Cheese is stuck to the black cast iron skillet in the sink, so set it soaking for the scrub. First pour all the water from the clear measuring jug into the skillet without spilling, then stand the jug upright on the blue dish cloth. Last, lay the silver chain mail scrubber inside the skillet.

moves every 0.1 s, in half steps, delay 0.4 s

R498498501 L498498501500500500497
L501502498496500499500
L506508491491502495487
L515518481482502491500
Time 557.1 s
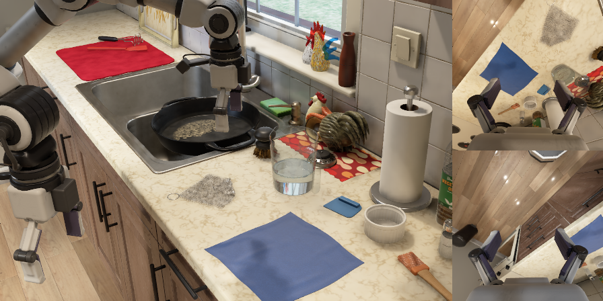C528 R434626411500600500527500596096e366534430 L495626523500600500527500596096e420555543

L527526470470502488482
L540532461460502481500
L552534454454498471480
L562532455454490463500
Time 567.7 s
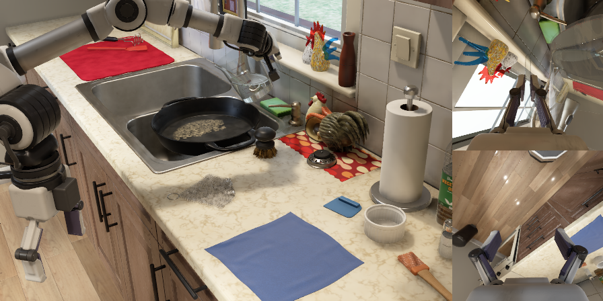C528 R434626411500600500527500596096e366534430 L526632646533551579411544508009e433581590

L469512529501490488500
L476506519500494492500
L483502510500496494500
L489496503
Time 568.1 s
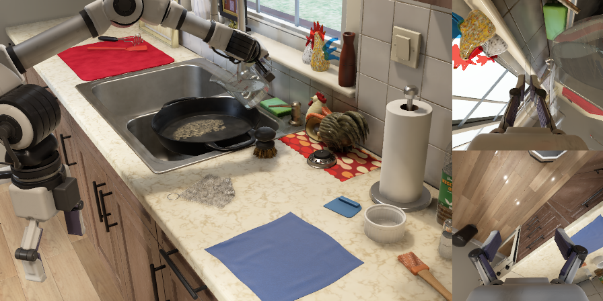C528 R434626411500600500527500596096e366534429 L519637658534546582420561499009e429580601

L492494498499498502500
hold
L495494497499500502500
hold
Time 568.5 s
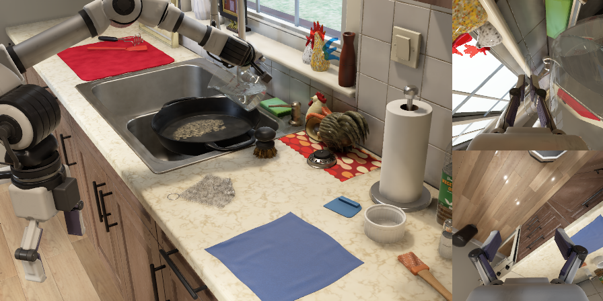C528 R434626411500600500527500596096e366534429 L515641663533542584427568495009e427581605

hold
hold
hold
hold
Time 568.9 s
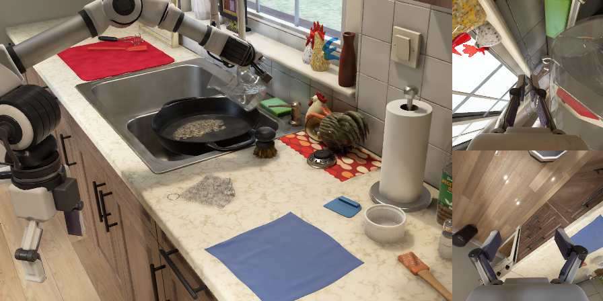C528 R434626411500600500527500596096e366534429 L515641663533543584426567494009e427581605

hold
hold
hold
hold
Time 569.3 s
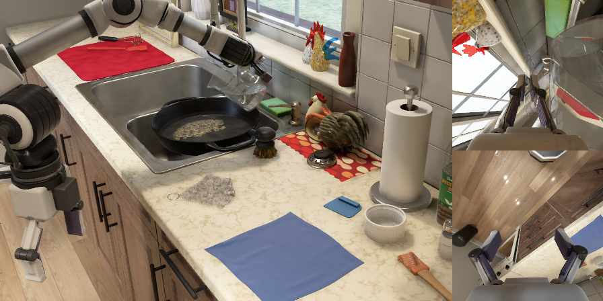C528 R434626411500600500527500596096e366534430 L515641663533543584426567494009e427581605

hold
hold
L492492498498500499500
L492492498499500498500
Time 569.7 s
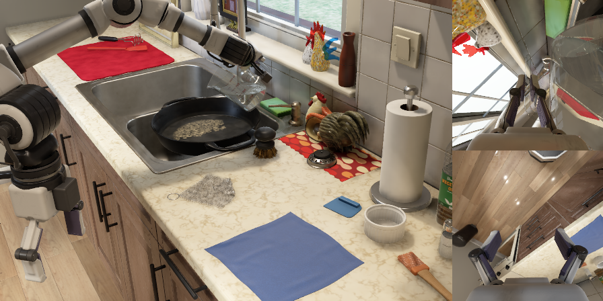C528 R434626411500600500527500596096e366534429 L515641663533543584426567494009e427581605

L490492497501500496500
L489492495502500492500
L486490496501500490500
L485490496501500490500
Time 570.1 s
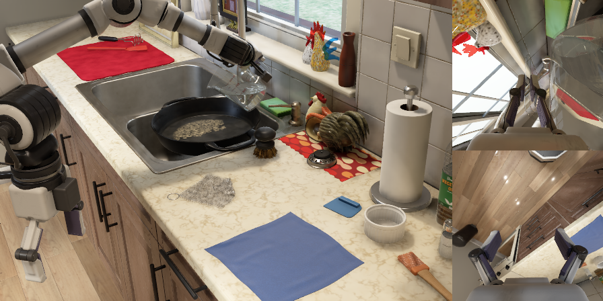C528 R434626411500600500527500596096e366534429 L515640663533543584427568494009e427581605

L484490498500500492500
L484490498501500490500
L485490496501500488500
L485492496501498490500
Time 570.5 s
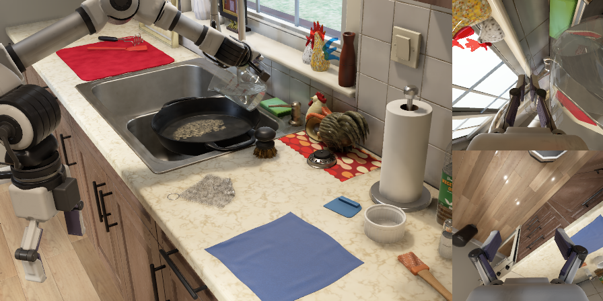C528 R434626411500600500527500596096e366534429 L514640663537540584432573495009e425580607

L484492498501498490500
L485492496501500490500
L483492495501500490500
L484490498501500490500
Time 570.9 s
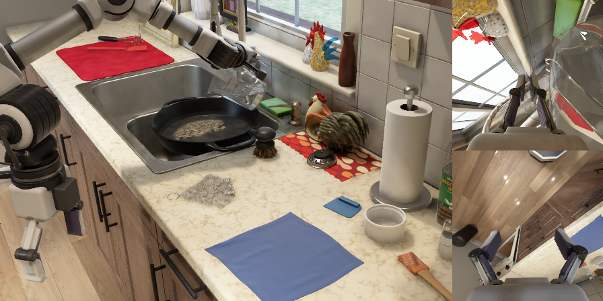C528 R434626411500600500527500596096e366534429 L512639663540536584439579495009e422578610

L484490498503500490500
L484492498502500492500
L485492496500500492500
L485492496501498490500
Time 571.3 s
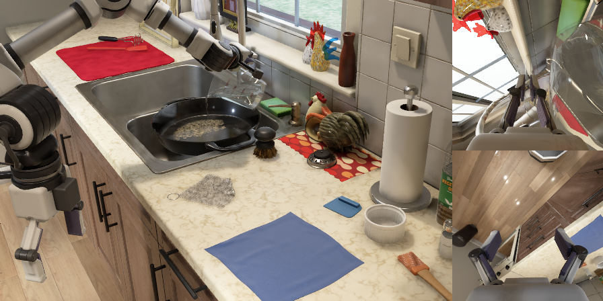C528 R434626411500600500527500596096e366534429 L509638663543532585447585495009e420577613

L485492496501500490500
L485492496501500490500
L484492498500500492500
L484494498502500492500
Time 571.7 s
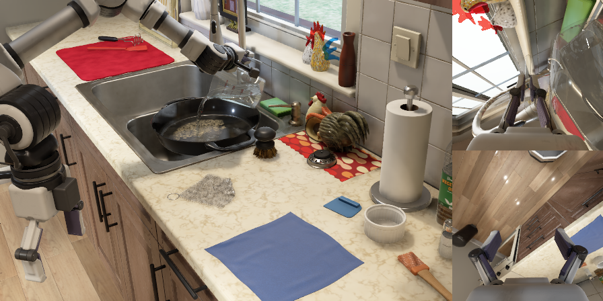C528 R434626411500600500527500596096e366534429 L507637663546527585454588496009e417576616

L482492499503498490500
R497500497 L480492497501498488500
L480490497501500488500
L480490497501500488500
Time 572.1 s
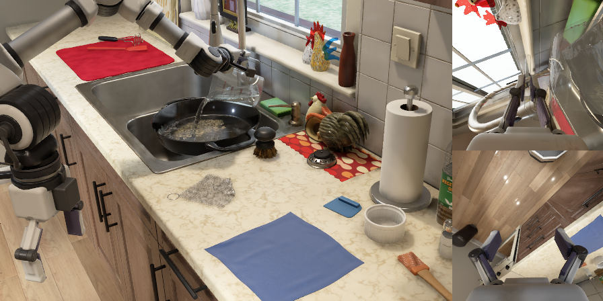C528 R434626411500600500527500596096e366534429 L504637662548523585461592497009e415576619

L480492497501500488500
L480492497501500488500
L480492499501500488500
L478492498502500486500
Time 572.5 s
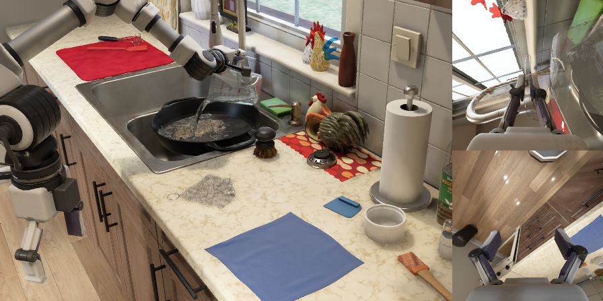C528 R434626411500600500527500596096e366534429 L501636662549518585469595498009e413577622

L474490495502500484500
L470486496503498482500
L466484497502498478500
L462484496502500476500
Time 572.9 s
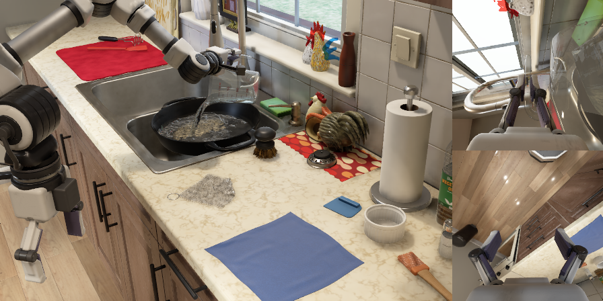C528 R434626411500600500527500596096e366535429 L497635662551513585479598498009e409578626

L460486495502500476500
L459486497502500476500
L463488498504500478500
L468492497503498480500
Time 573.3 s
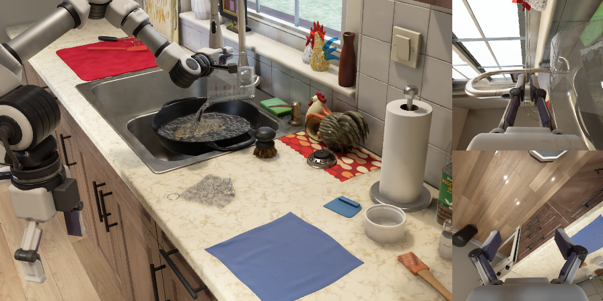C528 R434626411500600500527500596096e366535429 L491633661552504585494600499009e405580631

L476494498502498484500
L484494498503500490500
L490494499
hold
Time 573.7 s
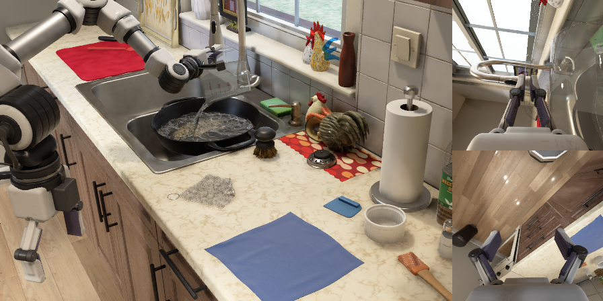C528 R434626411500600500527500596096e366535429 L484631661552494585511599500008e398586639

hold
L496496499501500498500
hold
hold
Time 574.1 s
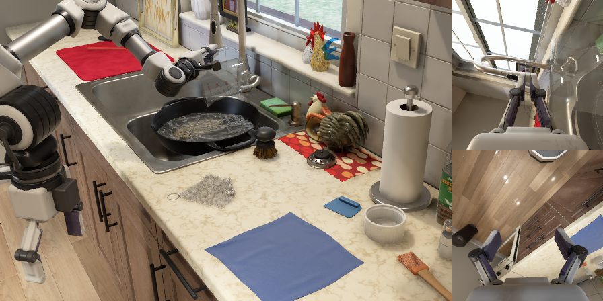C528 R434626411500600500527500596096e366535429 L481631660551490585517598502008e396589641

L494496498
hold
hold
hold
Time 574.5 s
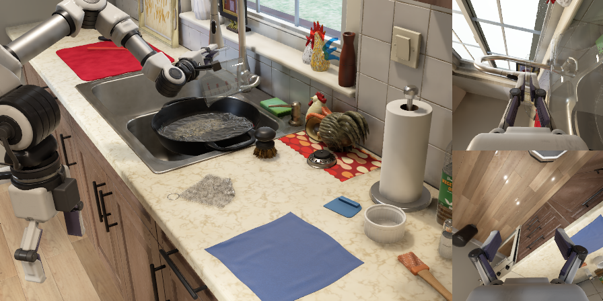C528 R434626411500600500527500596096e366535429 L481631660551489585518598502008e396589641

hold
hold
hold
hold
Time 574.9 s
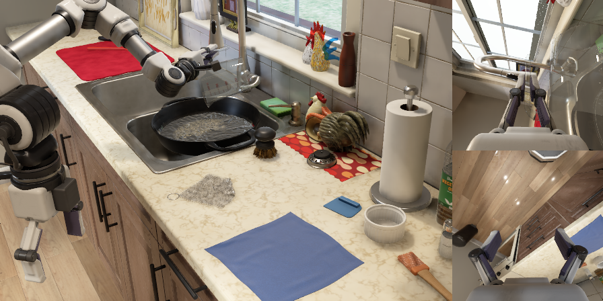C528 R434626411500600500527500596096e366535429 L481631660551489585518598502008e396589641

hold
hold
hold
hold
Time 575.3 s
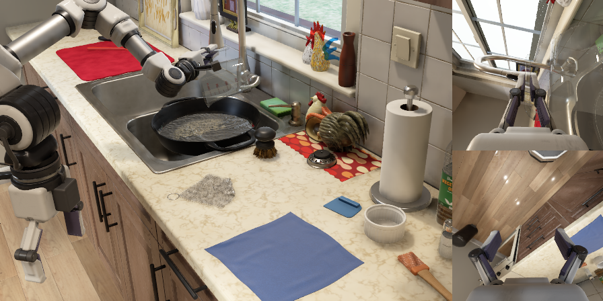C528 R434626411500600500527500596096e366535429 L481631660551489585518598502008e396589641

hold
hold
hold
hold
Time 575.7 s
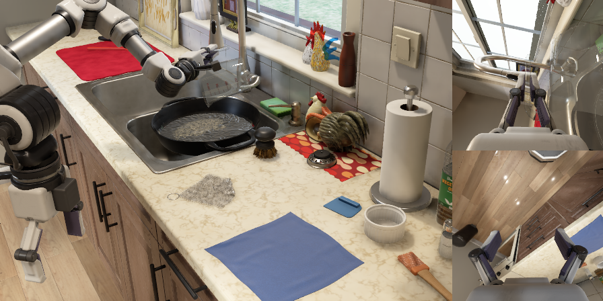C528 R434626411500600500527500596096e366535429 L481631660551489585518598502008e396589641

hold
hold
hold
hold
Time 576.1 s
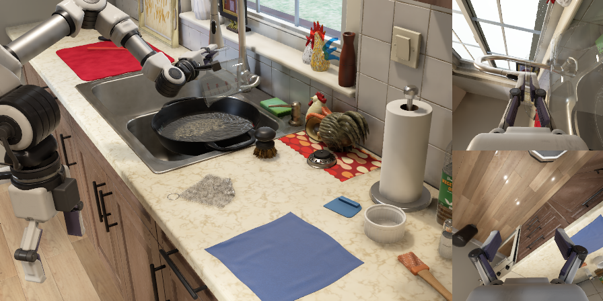C528 R434626411500600500527500596096e366535429 L481631660551489585518598502008e396589641

hold
hold
hold
hold
